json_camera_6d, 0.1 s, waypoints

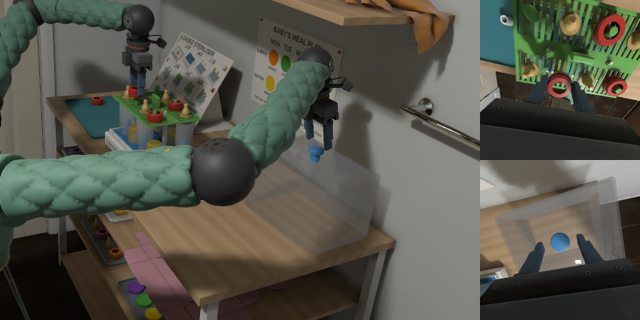R 204 -53 1470, 12 83 54, 53 41 -74, 64. L -312 -217 1724, -10 90 43, 51 42 -75, 46. Camera 798, 10 -90 -42
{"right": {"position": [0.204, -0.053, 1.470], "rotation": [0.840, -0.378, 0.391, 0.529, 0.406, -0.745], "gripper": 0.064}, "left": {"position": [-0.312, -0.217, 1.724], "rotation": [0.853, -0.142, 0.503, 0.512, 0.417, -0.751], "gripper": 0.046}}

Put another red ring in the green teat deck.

{"right": {"position": [0.204, -0.053, 1.470], "rotation": [0.845, -0.370, 0.387, 0.522, 0.413, -0.746], "gripper": 0.064}, "left": {"position": [-0.311, -0.200, 1.735], "rotation": [0.855, -0.140, 0.499, 0.508, 0.419, -0.752], "gripper": 0.036}}
